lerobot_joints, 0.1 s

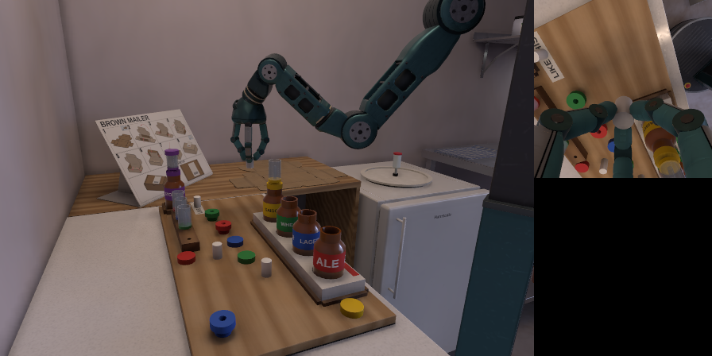R joints -38 30 102 -18 -95 -159, 482 271 1097, 1 0 -100, -99 -15 -1, 15, tips 0 -16 152, 14 8 152, -13 8 153. Torso joints 821. Base. Camera -162 963 1314, 62 -73 -28, -77 -64 0
{"j1.pos": -38.1, "j2.pos": 30.3, "j3.pos": 101.7, "j4.pos": -18.5, "j5.pos": -95.1, "j6.pos": -158.6, "grip.pos": 10, "thumb_x.pos": 0.0, "thumb_y.pos": -15.8, "thumb_z.pos": 152.3, "index_x.pos": 14.3, "index_y.pos": 8.3, "index_z.pos": 151.8, "middle_x.pos": -13.1, "middle_y.pos": 7.6, "middle_z.pos": 152.5, "t1.pos": 821.2, "forward.pos": 0.0, "left.pos": 0.0, "turn_left.pos": 0.0}

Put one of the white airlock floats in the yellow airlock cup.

{"j1.pos": -42.6, "j2.pos": 32.1, "j3.pos": 108.9, "j4.pos": -20.4, "j5.pos": -104.7, "j6.pos": -159.9, "grip.pos": 0, "thumb_x.pos": 0.0, "thumb_y.pos": -6.6, "thumb_z.pos": 148.1, "index_x.pos": 3.3, "index_y.pos": 1.3, "index_z.pos": 145.9, "middle_x.pos": -0.5, "middle_y.pos": -0.2, "middle_z.pos": 145.4, "t1.pos": 821.2, "forward.pos": 0.0, "left.pos": 0.0, "turn_left.pos": 0.0}
